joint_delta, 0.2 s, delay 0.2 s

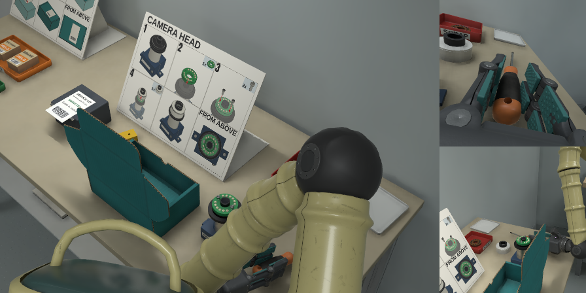R joints 130 -14 50 130 -112 -104 -16, 570 60 827, 89 -42 -19, -43 -90 0, 32. Torso joints 434. Camera -58 -207 1832, 60 39 -70, 54 -84 1

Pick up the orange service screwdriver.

R559571575498547535399491
